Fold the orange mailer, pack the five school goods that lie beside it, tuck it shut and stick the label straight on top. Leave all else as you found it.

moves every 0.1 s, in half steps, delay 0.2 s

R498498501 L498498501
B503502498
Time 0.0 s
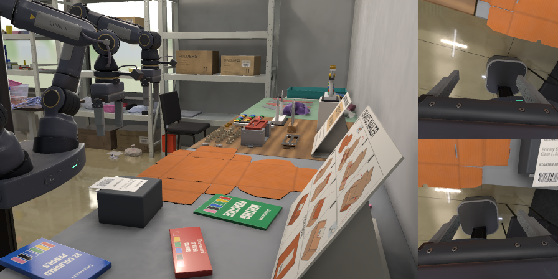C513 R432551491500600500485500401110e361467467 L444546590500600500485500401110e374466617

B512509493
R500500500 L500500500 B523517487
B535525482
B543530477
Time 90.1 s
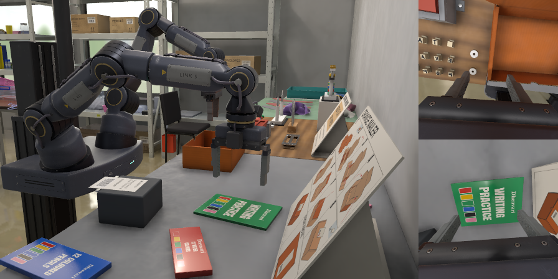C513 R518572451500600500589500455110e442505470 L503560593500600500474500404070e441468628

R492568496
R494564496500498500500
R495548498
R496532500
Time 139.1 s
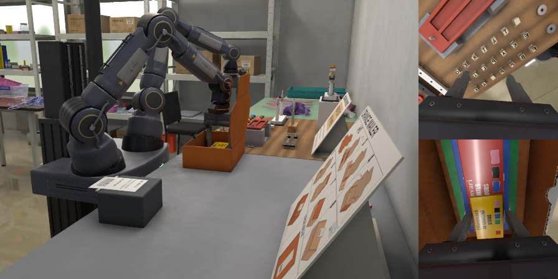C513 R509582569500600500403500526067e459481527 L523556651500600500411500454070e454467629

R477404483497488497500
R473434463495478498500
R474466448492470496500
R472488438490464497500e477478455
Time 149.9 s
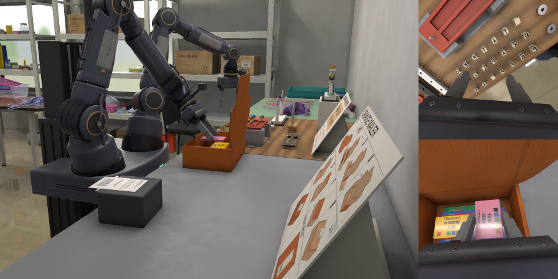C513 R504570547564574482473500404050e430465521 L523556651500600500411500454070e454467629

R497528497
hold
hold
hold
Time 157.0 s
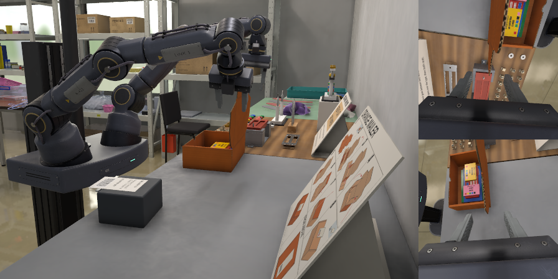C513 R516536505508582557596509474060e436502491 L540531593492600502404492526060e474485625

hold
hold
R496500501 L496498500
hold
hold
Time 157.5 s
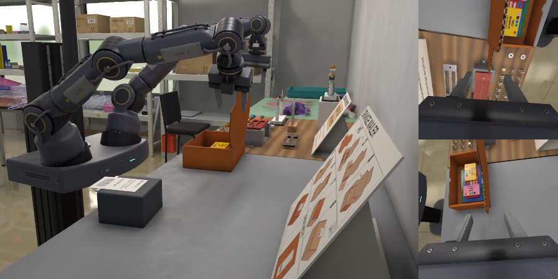C513 R516536505508582557596509474060e436501491 L540532593492600502404491526060e475485625

R496498501
hold
hold
R499528520 L493534498
R499556537 L489568498
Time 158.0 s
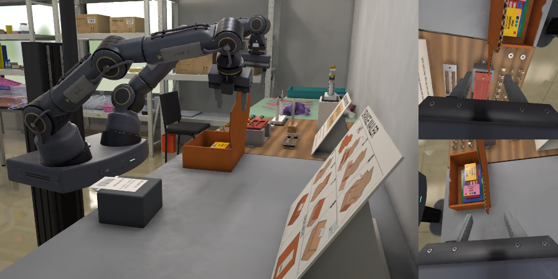C513 R516536505508582557596509474060e436501491 L540532593492600502404491526060e474485625

R498560541 L489572500
R499542530 L492550501
R499520515 L496524500
hold
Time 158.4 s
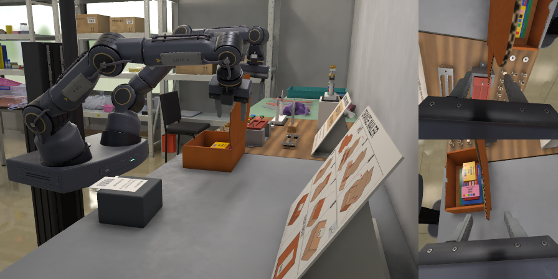C513 R516545511508582557596509474060e434499491 L539542593492600503404491526060e474485627

hold
R496500500500500500460 L497498499500500500460
R496500500500500500460 L497498499500500500460
R497498499500500500460 L496498501500500500460
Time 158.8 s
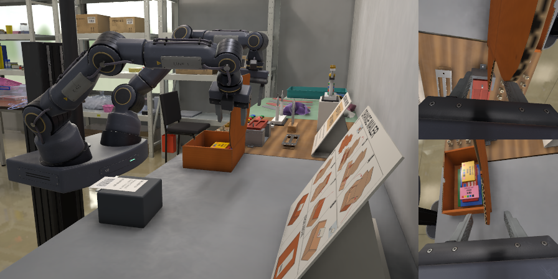C513 R516548513508582557596509474060e434498491 L538546593492600502404491526060e474485628

L496498501500502500460
L498498501500500500461
R496498501500500500460 L497500499500500500500
R498498501500500500468
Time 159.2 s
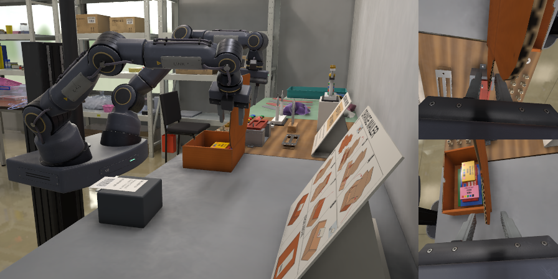C513 R516548513508582557596509474040e434498491 L538546593492600502404491527020e474485628

hold
hold
hold
hold
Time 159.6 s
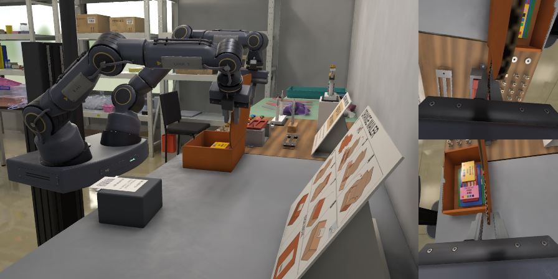C513 R517548513508582557596509474016e434499491 L539546593492600502404492526002e474485628

hold
hold
Re501510491
Re499518479
R496500500e501522474
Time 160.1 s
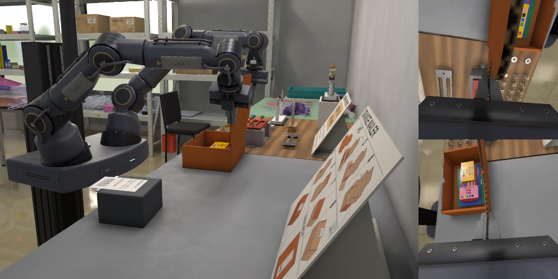C513 R517548513508582557596509474002e434498491 L538546593492600502404492526002e474485628

Re501524474
Re502526476
Re504530477
Re505532479
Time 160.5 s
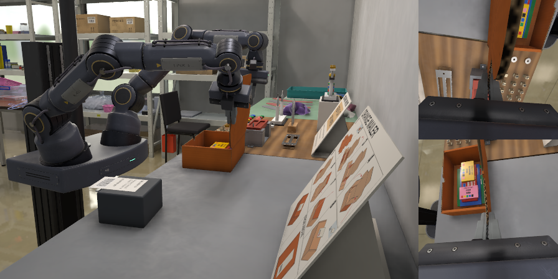C513 R517548513508582557596508474002e433501486 L538546593492600502404492526002e474484628

Re505534479
Re506534481
Re506536483
Re507536485
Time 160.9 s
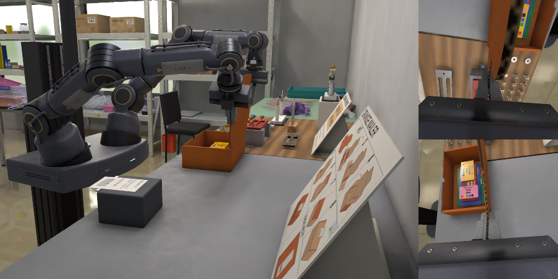C513 R516548513508582557596509474002e433507481 L538546593492600503404491526002e474485628

Re508536486
R494498502502510499500e493522477 L494498500500490500500
R487498505500524500500 L486498503502476499500
R483496506500536500500 L482498503502466499500
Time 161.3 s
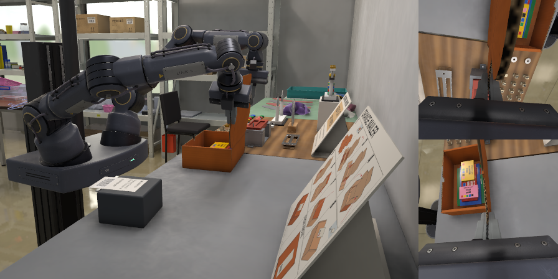C513 R516548513508582556596509474002e434513478 L538546593492600503404491526002e474485628

R482496509500538500500 L479498501502462499500
R485496510498536501500 L481496501503462501500
R485496510498536501500 L480496499503462501500
R485498510498538501500 L482496498503462501500
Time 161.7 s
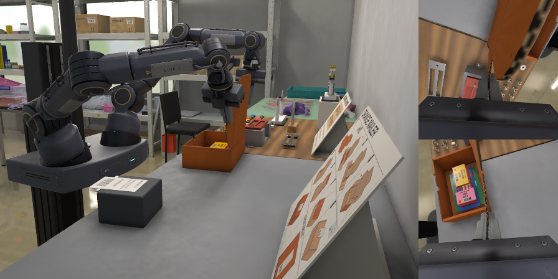C513 R514548514520583552588508453002e425509470 L536546593493600502400492505002e471482629

R483498513498538501500e464466496 L480496497504462499500
R485498512498538501500 L481496494504462500500
R488496513498536501500 L481496494503462501500
R489496515498536501500 L483498494503462501500
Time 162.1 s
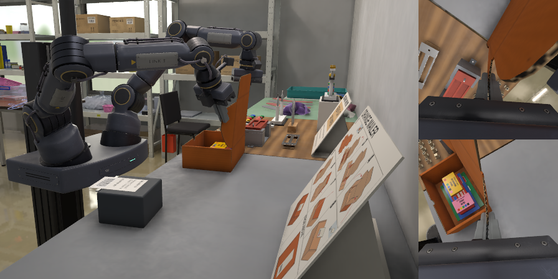C513 R511547516533584543572507431002e416501468 L532545593492600502403493478002e468480629

R489498515498538501500 L482498492504462499500
R485498516497538497500 L478498491503462497500
R483500517495538493500 L474500493500462494500
R482502520496538491500 L473502491498462490500
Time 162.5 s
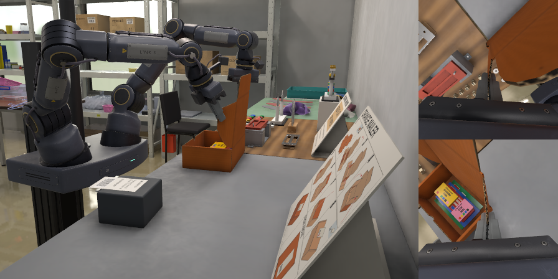C513 R509547519543585531550506414002e411492472 L529545592493600502413494452002e465478629

R482502520496536489500 L473502491498462488500
R484502519496536489500 L475502490498464488500
R486504520498536490500e492464548 L475504490496464489500
R486504520498538490500e499470548 L477504489496464489500
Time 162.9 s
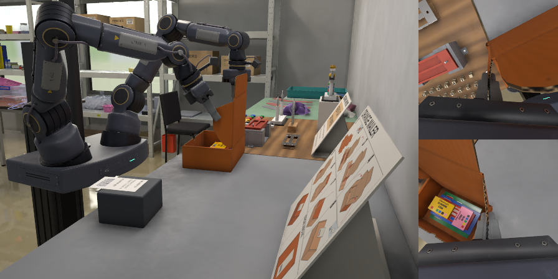C513 R506548523555582514525500403002e404481481 L524546590499600500430500429002e458473630

R488504519500536489500 L478504487494464489500
R490504519500536487500 L480506486493464488500
R491506521501536487500 L480506486491464488500
R493506520502538489500 L482506485492464490500
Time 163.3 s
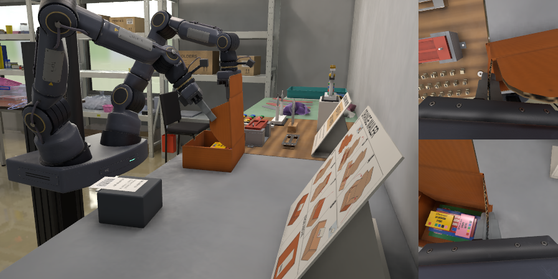C513 R503549526564577497498498400002e403474492 L520547588508600498451502413002e452470632

R493506520502538489500 L482506485492464490500
R489508515501526485500 L482508492490474485500
R482514509496512478500 L476514498492488478500
R477518507493502475500 L475518503492498473500
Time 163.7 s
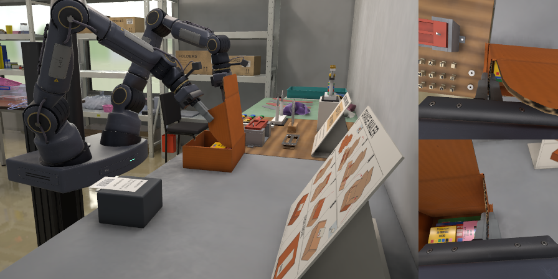C513 R502550530568570479470501405002e407471502 L516548585517598496477500403002e447468633

R476520505492502473500 L476522505491500471500
R481522505492502473500 L477522507493500471500
R482524504491500471500 L479524506493500471500
R482524504491500471500 L481524505493500471500
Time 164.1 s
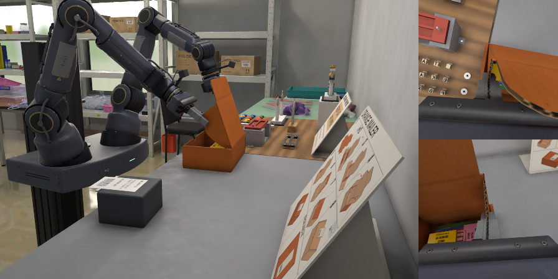C513 R498554532579555473466503406002e409471507 L512552585535593490482497402002e437466638

R482524504492502473500 L481524505493500471500
R487518505495500481500 L484518504494500479500
R493508503496500491500 L491508499
hold
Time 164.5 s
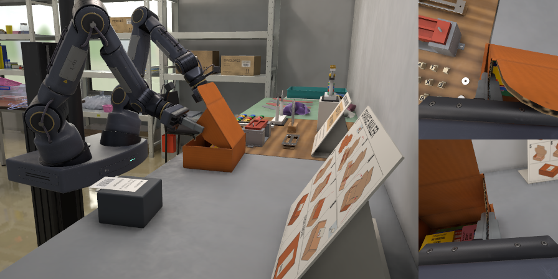C513 R495559533589535470467505406002e418475511 L508558587555582485481496402002e431465642

hold
L497498499501500502524
hold
hold
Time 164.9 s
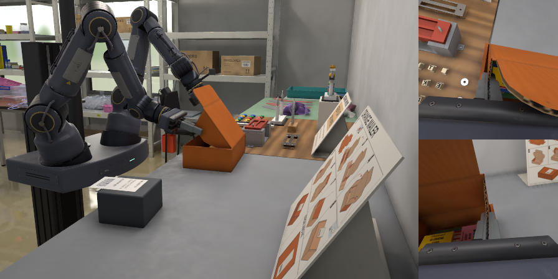C513 R494560533590531470467505406002e421477513 L507559587559579484481495402002e430465642

R498500501500500500500
hold
L498500501500500500500
hold
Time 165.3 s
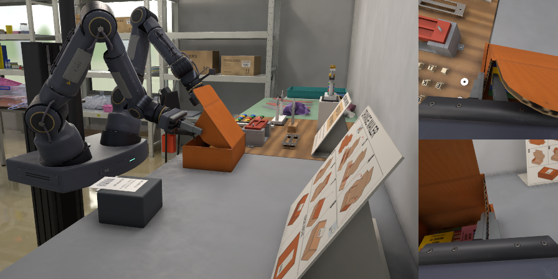C513 R494560533590531470467505406002e421477513 L507559587558580484481495402022e430465642

L484480504
L463448510500500500540
L460444517503510501540
L476464522510524505540
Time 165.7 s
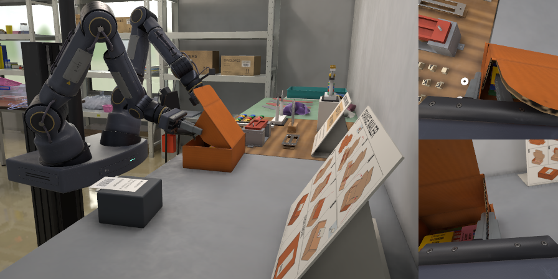C513 R494560533590531470467505406002e421477513 L506558587558580484481495402026e428465643

L494480524514532508540
L498484524514536508540
L496484525515536507540
L496484525515536507527
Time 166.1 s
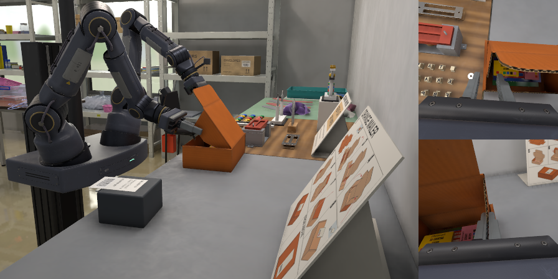C513 R494560533590531470467505406002e421477513 L501549591553582481467499406039e417467649

L496484525515536507500
L497484527515536507500
L498482524515536507500
L501480519515536507500
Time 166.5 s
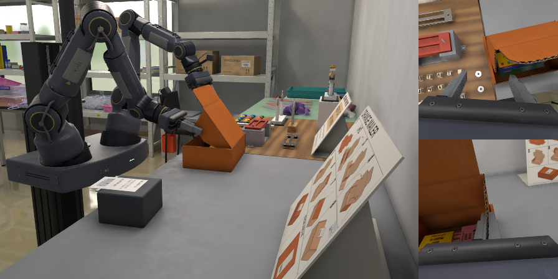C513 R494560533590531470467505406002e421477513 L501546597543587477443506418080e415468651

L505476509515536507500
L512470498515536507500
L519466489514536508500
L522466483514534508500
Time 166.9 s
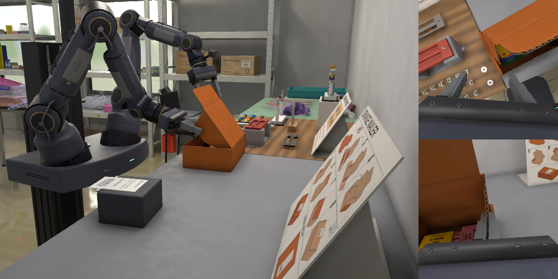C513 R494560533590531470467505406002e421477513 L502542600533592477424511436080e417468651

L522466483515534507500
L522464483515536507500
L523462483514536508500
L522464483514534508500
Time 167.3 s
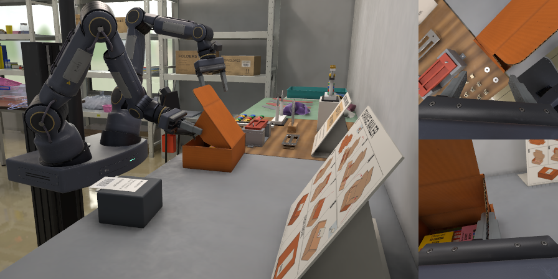C513 R494560533590531470467505406002e421477513 L506535598521596480409512459080e425466645

L521464482515534507500
L522464479515534505500
L516472462513536506500
L505486438513534506500
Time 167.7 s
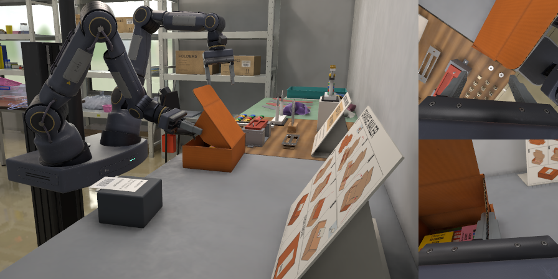C513 R494560533590531470467505406002e421477513 L511527594511598486402509485080e435465637

L494498415513530506500
L488508400513526506500
L484520399510524505500
L485530408508522504500
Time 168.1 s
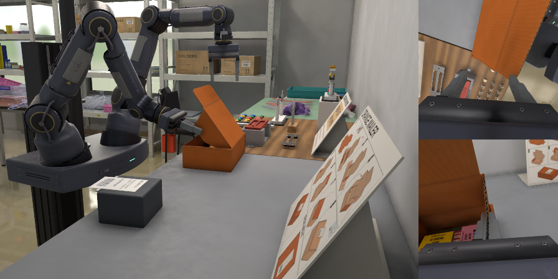C513 R494560533590531470467505406002e421477513 L513524582504600494401505511080e444466627

L482532434505516502500
L475528473
L473522502
L476520509
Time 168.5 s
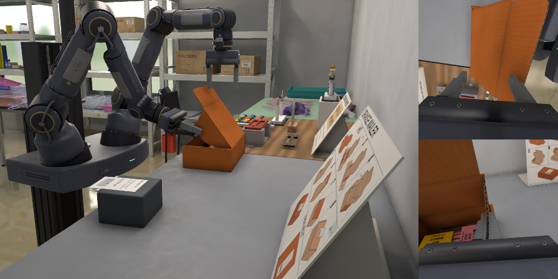C513 R494560533590531470467505406002e421477513 L510530563500600500403500526080e451468615

L478526508
L479534508
R499496498 L481538505
L481542507
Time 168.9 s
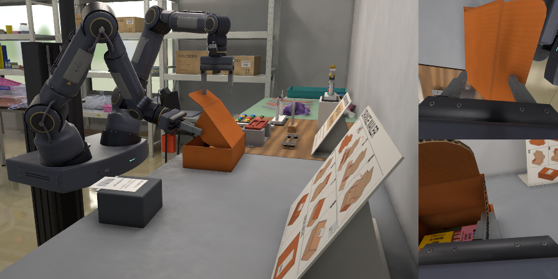C513 R494560534591530470467505406002e422478513 L506534564500600500404501526080e449467617

L487542505
L497540503
L508536499
L514532497
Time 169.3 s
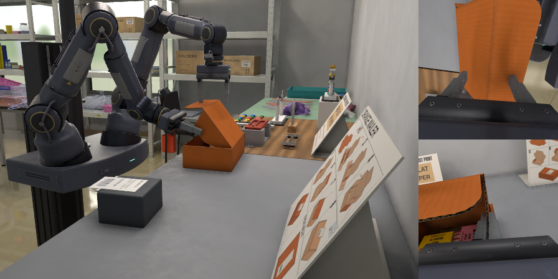C513 R494561534591530471468505406002e422477513 L503542564500600500404500526080e448467619

L514526497
L515518499
L504506500
L491490504
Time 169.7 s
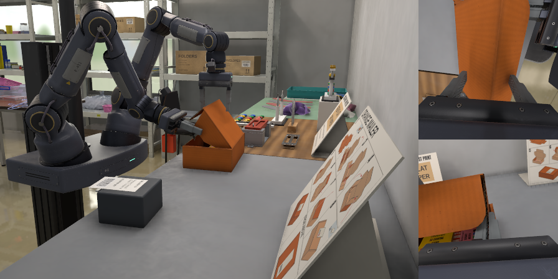C513 R494560534590531471468506406002e421477512 L505548564499600500404499527080e451468616

L481478505
L481472505
L487478505
hold
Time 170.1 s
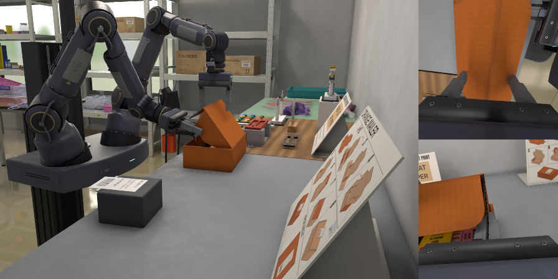C513 R494560533590531470467505406002e421477512 L504547564500600500404500527080e450468617

hold
R498498501502500499524
hold
hold
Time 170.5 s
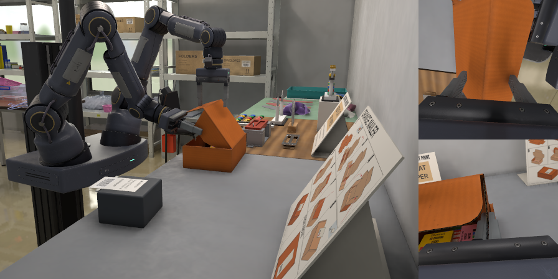C513 R494560533590531470467505406002e421477513 L502544565500600500404500527080e448467619

hold
hold
hold
hold
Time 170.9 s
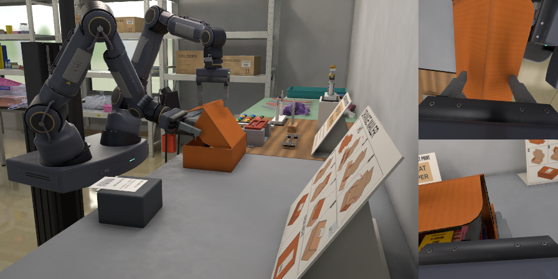C513 R494560533590531470467506406026e421477512 L502544565500600500404500526080e448467619

R473490508
R437478521500500500474
R436478511504494505500
R467490480514486514500
R494502455522480519500
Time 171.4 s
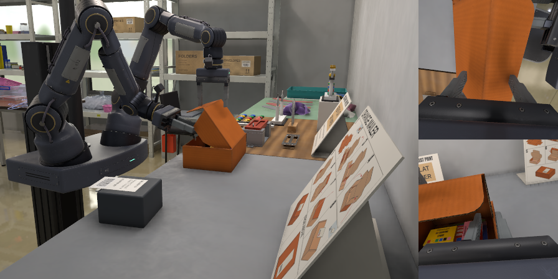C513 R486558536590532471467506406026e418475513 L502544565500600500404500526080e448467618

R500504449523478521500
R500504453523478521500
R500502453523478521500
R503504456523478521500e434502454
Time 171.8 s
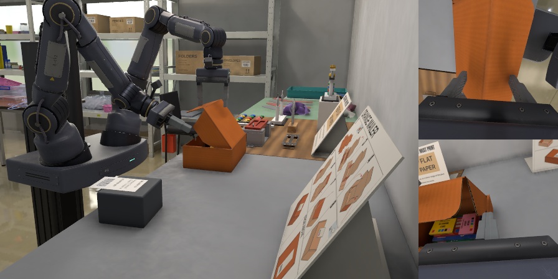C513 R485558528588547488479516404000e402470500 L503544565500600500404500527080e449467618

R507504461521480522500e456508457
R520506469522480524500
R534510483524478523500
R544512492525478521500 L498500501
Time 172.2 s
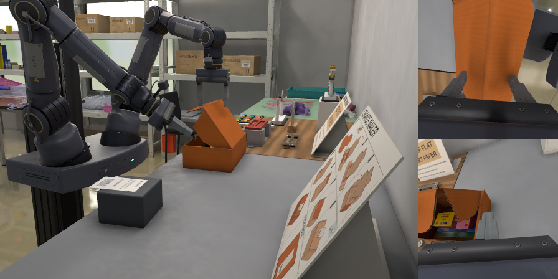C513 R486559518579560510490529405000e388470490 L502544565500600500404500527080e449467619

R549510494525478521500e558514506
R549510494523478521500e568514517
R548508497522478519500e574520515
R547510495523478521500
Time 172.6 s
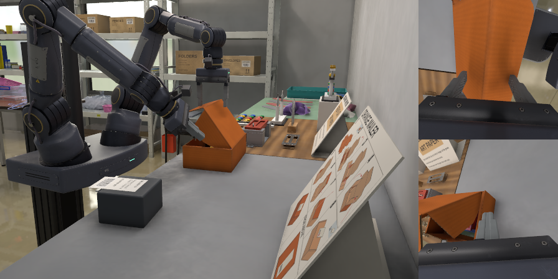C513 R496561516566568533499545411000e395472488 L502544565500600500404500527080e448467618

R547510493523480521500e581540504
R547510493523480521500e584550503
R547508493523480521500e584560501
R546508491523478521500e589572503
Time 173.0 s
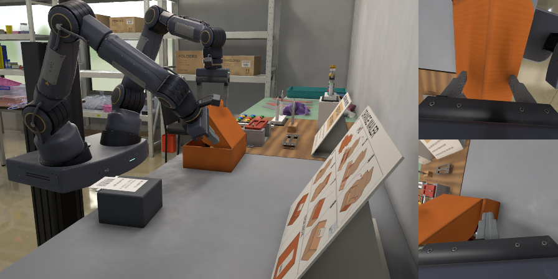C513 R507564514548570553503559420000e411478491 L502544565500600500404500527080e448467619

R548508491523478521500e591586504
R544508498522480519500e588596506
R540512509522480519500e581610504
R533522526522478519500e575626506
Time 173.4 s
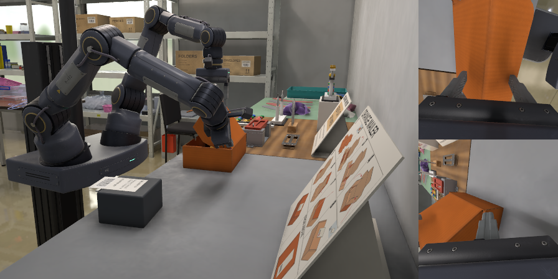C513 R517566512527565571505572431000e430493491 L502544565500600500404500527080e448467619

R524530542524480519500
R518534559522482518500
R516534577516486515500
R517532592510492509500
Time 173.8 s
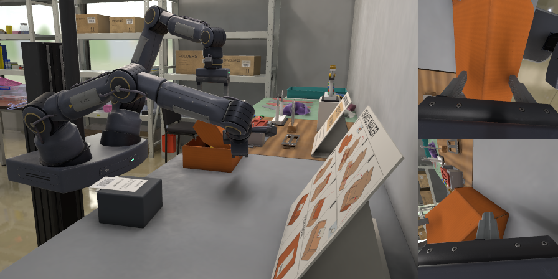C513 R524571518507555583502583444000e445518493 L502544565500600500404500527080e448467619

R516528599
R508522595502500499500
R495516579
R490510553 L500510500
